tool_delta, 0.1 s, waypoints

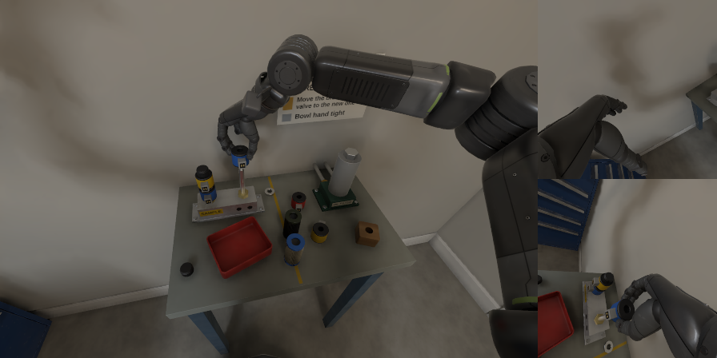R -59 307 401, 0 100 0, -89 0 45, 32, tips 15 22 124, 23 68 125, 7 69 125, -10 43 56, -22 42 51. L -448 119 242, 0 100 0, 21 0 -98, 96, tips 15 12 123, 21 -106 124, 4 -106 125, -13 -107 122, -28 -104 102. Base. Head -12 38. Camera 1307, 2 70 71, 100 -3 0

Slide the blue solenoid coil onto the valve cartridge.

R500500510500500501485t503522495i499490497m500490496r500500500l501499500 L500500500500500500500 B500500500 E500499
